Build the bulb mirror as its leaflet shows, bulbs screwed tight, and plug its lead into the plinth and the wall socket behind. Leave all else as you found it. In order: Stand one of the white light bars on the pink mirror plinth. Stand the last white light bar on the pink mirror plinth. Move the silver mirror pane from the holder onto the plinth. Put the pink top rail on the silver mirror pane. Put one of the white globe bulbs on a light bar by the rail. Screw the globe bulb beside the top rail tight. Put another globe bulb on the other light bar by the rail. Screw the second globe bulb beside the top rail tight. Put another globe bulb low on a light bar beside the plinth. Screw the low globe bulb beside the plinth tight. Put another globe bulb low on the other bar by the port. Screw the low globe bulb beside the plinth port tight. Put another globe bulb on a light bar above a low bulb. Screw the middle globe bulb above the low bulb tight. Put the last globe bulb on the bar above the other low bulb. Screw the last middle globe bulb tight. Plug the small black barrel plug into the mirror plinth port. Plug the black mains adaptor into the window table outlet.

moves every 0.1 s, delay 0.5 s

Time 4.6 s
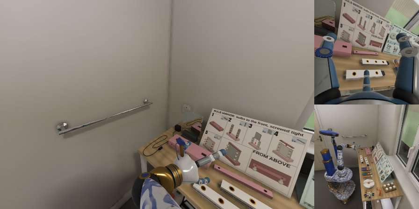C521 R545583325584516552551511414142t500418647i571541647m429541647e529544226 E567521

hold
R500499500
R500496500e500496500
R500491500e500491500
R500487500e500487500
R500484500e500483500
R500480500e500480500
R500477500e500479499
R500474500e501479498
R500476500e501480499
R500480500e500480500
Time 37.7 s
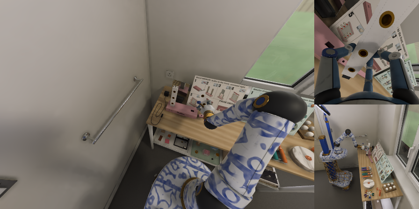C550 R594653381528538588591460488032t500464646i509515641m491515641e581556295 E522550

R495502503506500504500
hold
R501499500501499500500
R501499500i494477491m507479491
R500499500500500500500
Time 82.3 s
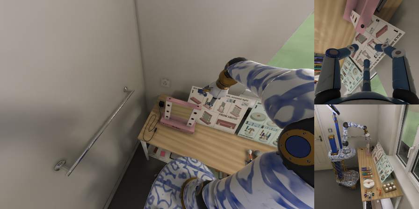C550 R575608354509595531537468587046t500469647i527516647m474516647e548530258 E522550

B500441501
B500441501
B500439500
B500440500
B500439500
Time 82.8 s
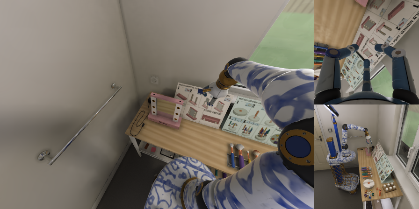C550 R575608354509595531537468587046t500469647i527516647m474516647e548530259 E522550

B500439500
B499439500
B499442500
B500441501
B500443500
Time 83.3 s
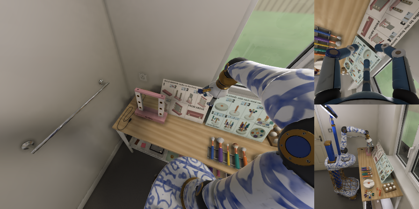C550 R575608354509595531537468587046t500469647i527516647m474516647e547530259 E522550

B500446500
B500447500
B500449500
B500452500
B500454500
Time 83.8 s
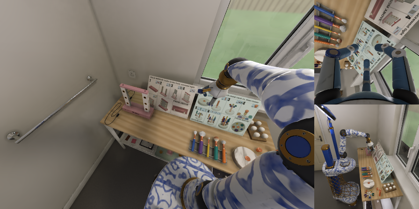C550 R575608354509595531537468587046t500469647i527516647m474516647e547530259 E522550

B500457500
B500460500
B500465500
B500468501
B500471500
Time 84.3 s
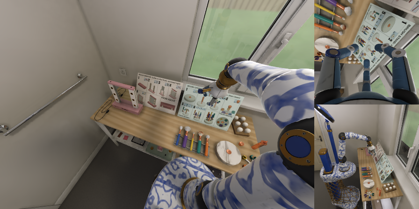C550 R575608354509595531537468587046t500469647i527516647m474516647e548530259 E522550

B500475500
B500479500
B499483500
B499488500
B500492500
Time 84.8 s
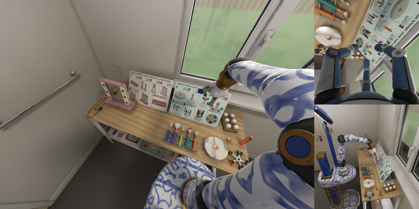C550 R575608354509595531537468587046t500469647i527516647m474516647e549530258 E522550

B501495500
hold
hold
hold
hold
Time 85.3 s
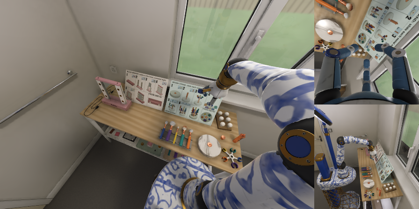C550 R575608354509595531537468587046t500469647i527516647m474516647e550530258 E522550

R502501500
R509509500499502501500
R519518500499503501500
R528528500500504501500
R535534499502506500500
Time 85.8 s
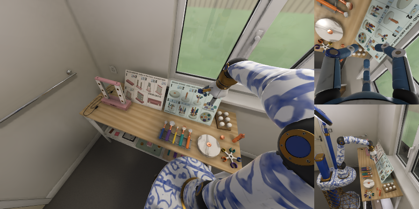C550 R575608354509595531537468587046t500469647i527516647m474516647e551530258 E522550

R541539499502506500500
R543542499502506499500
R545545499502506499500
R545544498501506499500
R546544499501506498500
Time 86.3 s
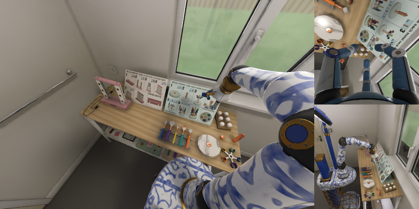C550 R585618354509595530542469585046t500469647i527516647m474516647e554531261 E522550

R546545499500506498500
R545544499500506498500
R545543499499507499500
R543540500495506502500
R540537500491505504500
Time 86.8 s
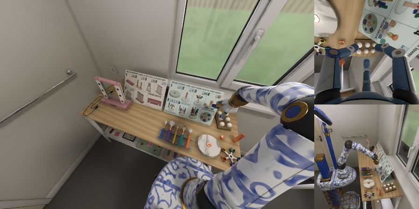C550 R609642353513594531551467579046t500469647i527516647m474516647e568537272 E522550

R534532501487505507500
R528527502486504509500
R521520502487503509500
R515513501490502507500
R507506500494501504500
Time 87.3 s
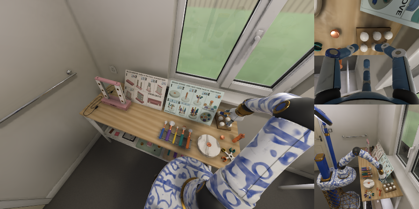C550 R634665353515596523560473575046t500469647i527516647m474516647e586552285 E522550

hold
hold
hold
R501506505500500499500
R502512509
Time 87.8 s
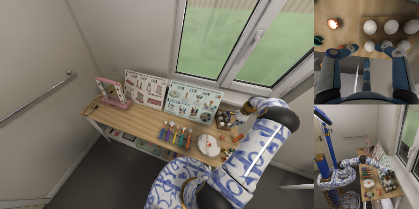C550 R645677352501600502566498575046t500469647i527516647m474516647e599575297 E522550

R502515507500499499500
R501516503
R500514500
R500511500
R500505500
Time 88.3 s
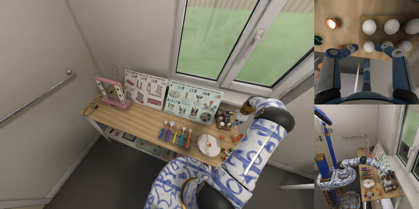C550 R646679354500600500567500575046t500469647i527516647m474516647e600578298 E522550

R500501500
hold
hold
R500501499t500506500i495497500m505497500
hold
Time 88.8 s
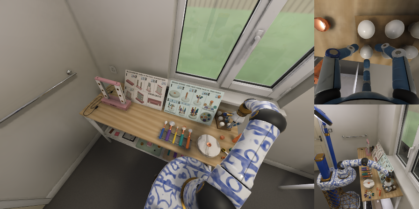C550 R646686355501600500566500575046t500469647i527516647m474516647e600584301 E522550

Rt500506500i495497500m505497500
Rt500506500i495497500m505497500
Rt500506500i495497500m505497500
Rt500501499i499499499m501499499
Rt500505498i494496497m507496497
Rt500509496i489493494m512493494
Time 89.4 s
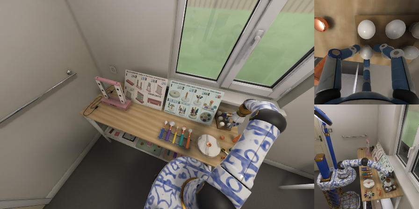C550 R646687355501600500566500575036t500474647i523513647m477513647e601584301 E522550

Rt500512495i485492493m515491493
R500498500
R500491500
R499482500
R498471498501500500500
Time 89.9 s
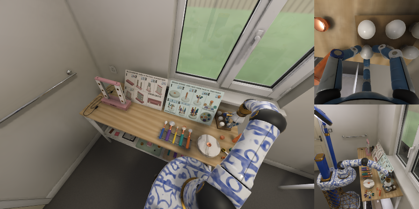C550 R646687355501600500566500575030t500478647i520512647m480512647e601584301 E522550

R497464496502500499500
R490462489504500496500
R483464482507500494500
R479466477508500493500
R479467475508500492500
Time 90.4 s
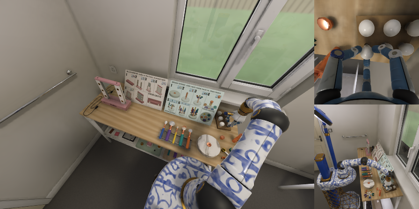C550 R646681355501600500566499575029t500478646i520512646m481512647e600581300 E522550

R479469476508500492500
R480472477508500493500
R482475480507500495500
R486480485505500496500
R492489492
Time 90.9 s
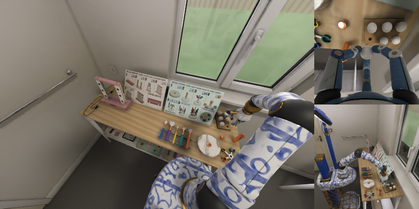C550 R638662347512599512565483574029t500478646i520512646m481512647e590558289 E522550

hold
R501500500500500500500
hold
R500500500
hold
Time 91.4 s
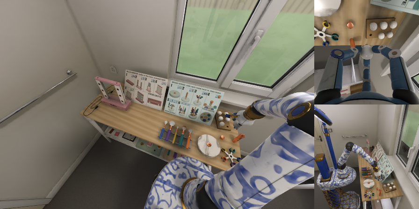C550 R630648337524594525562466571029t500478646i520512646m481512647e575540273 E522550

B500503501
B499508504
B498513506
B497519509
B496524511
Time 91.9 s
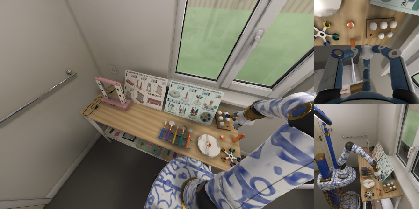C550 R629648336524594525562466571029t500478646i520512646m481512647e574539272 E522550

B495529513
B494534516
B493537517
B493541519
B493544520
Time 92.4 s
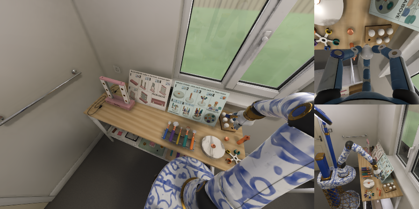C550 R629648336523594525562466571029t500478646i520512646m481512647e575539271 E522550

B492547521
B491548522
B491549523
B492550523
B492550523
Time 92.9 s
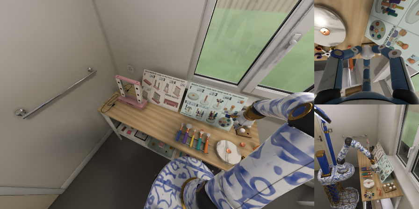C550 R629648336524594525562466571029t500478646i520512646m481512647e576539271 E522550

B491549523
B491548522
B492546521
B493543520
B493540518
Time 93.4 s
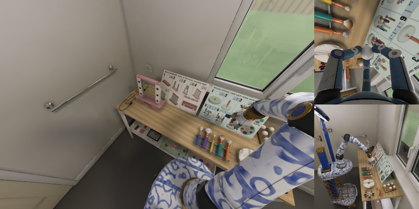C550 R629648336524594525562466571029t500478646i520512646m481512647e577539271 E522550

B494537516
B495531514
B496526512
B496522510
B497518508
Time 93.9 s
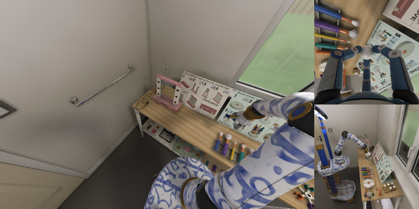C550 R629648336524594525562466571029t500478646i520512646m481512647e576539271 E522550

B498512506
B499506503
hold
hold
hold
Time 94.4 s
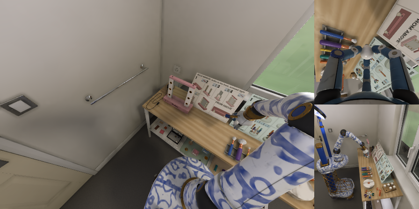C550 R629648336524594525562466571029t500478646i520512646m481512647e574539272 E522550

R498498501501499500500
R492492505503495499500
R484484510506490498500
R474479516509485496500
R466477520511482493500
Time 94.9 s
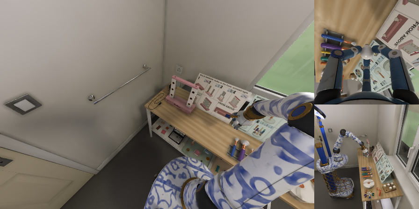C550 R629648336524594525562466571029t500478646i520512646m481512647e574539272 E522550

R456480525513480489500
R450485528514479486500
R447491529513480484500i486494494m515492493
R446496529513482482500e478497508
R445500531512485480500e480501518
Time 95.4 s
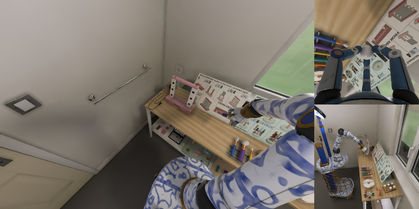C550 R620641343523589539546455576029t500478646i520512646m480512647e570536267 E522550

R446503531510488477500e483505527
R446506532509491475500
R447508532508493475500
R448508534507495475500
R448509536506496475500
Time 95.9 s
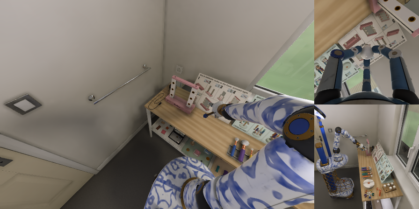C550 R593634359528569567501430571029t500479646i520512646m481512647e558532263 E522550

R448510538505498476500
R450511540504500476500
R452511542503501477500
R455510544502502478500
R461507543502503480500e467549530
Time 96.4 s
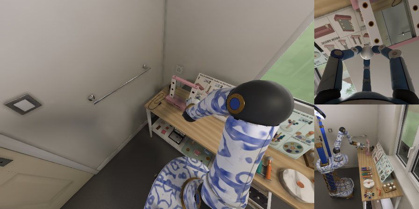C550 R564637378543541580457431558029t500479646i520512646m481512647e548539285 E522550

R465506541501504482500e471550525
R472504537500504485500
R477502533500503488500
R483501528500502491500
R487501523500501493500
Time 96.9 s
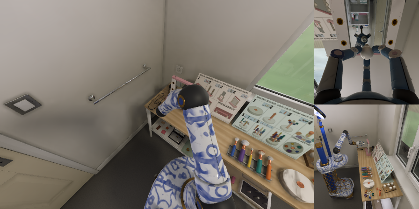C550 R539641401557516580432454557029t500479646i520512646m481512647e528562309 E522550

R493500514501500496500
hold
hold
R501500501500499500500
hold
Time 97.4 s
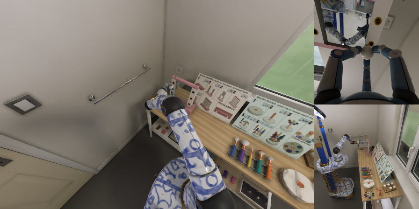C550 R526643418566502575428472563029t500479646i520512646m481512647e515585318 E522550

R502500502
R503499504499499500500
R503499505
R503499504499499501500i487492494
R503500504
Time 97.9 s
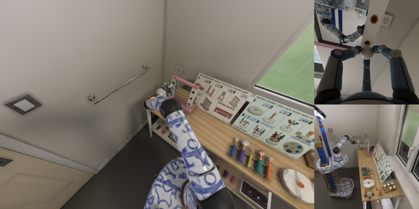C550 R525643421565500576427473563029t500479646i520512646m481512647e514590319 E522550

R504500504
R504499505
R503499504
R503500504
R504500504
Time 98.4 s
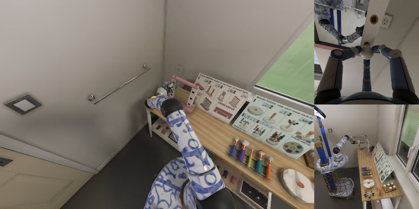C550 R526643423564501577426473562029t500479646i520512646m481512647e515589320 E522550

R504500504
R503500504
hold
R500500500
Ri487494495
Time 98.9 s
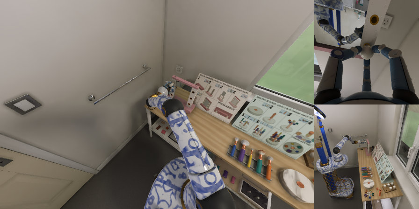C550 R529643425564501577426473562029t500478646i520511646m481512646e516591320 E522550

hold
hold
hold
hold
R499501500516500520500
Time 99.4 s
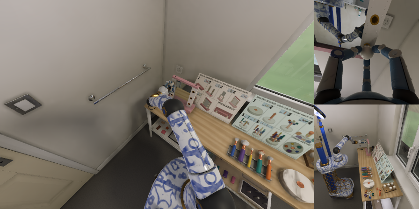C550 R529642426564501577426473562029t500478646i520511646m481512647e517591321 E522550

R498502500531500539500
R499501500535500545500
R500501500536500546500
R500501501536501545500
R500501501536501545500i485494494
R500500501536500545500
R500500501536500544500
R500500500536501545500
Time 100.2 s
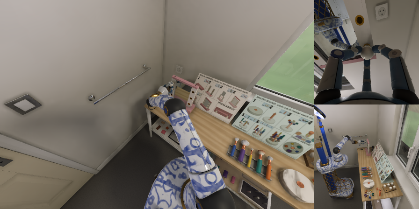C550 R529643426564502577445431547029t500479646i520512646m481512647e519591322 E522550

R500500500536500545500
R501500501536500545500
R500500500536500546500e514506505
R500500500536501546500
R501499501537501546500
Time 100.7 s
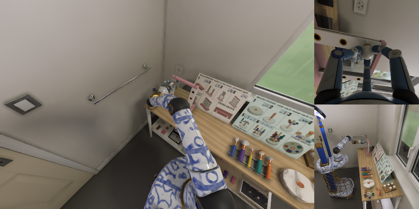C550 R528643426562502578533408477029t500479646i520512647m481513646e523592323 E522550

R501500501537501545500
R501500500537500545500i485494494m513490493
R501500500537500545500
R500500500536500545500
R500500500536500545500
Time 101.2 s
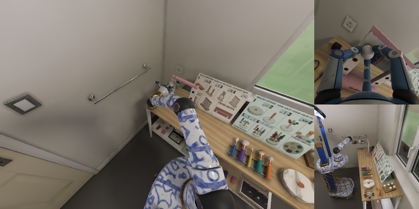C550 R528642426562502578578495438029t500479646i520512647m481513646e530594325 E522550

R501501500536501545500
R501501501536501545500
R501501501534500542500
R501500500521500526500
R501500500507500509500
